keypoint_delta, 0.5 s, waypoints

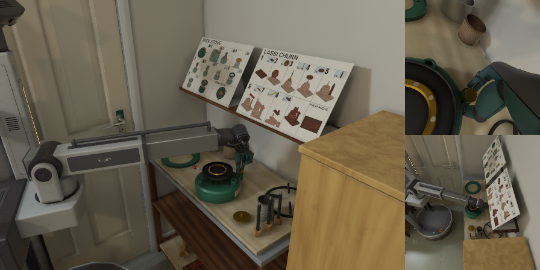R 153 753 1190, -6 98 -16, 35 17 92, 34, tips 15 22 122, 24 72 123, 6 71 123, -8 31 78, -18 32 70. Base. Camera 845, -1 43 90, 100 3 0

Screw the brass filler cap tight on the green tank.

R500500500509504523491496477t501521494i499486498m499486496r500499496l501499497 B500500500
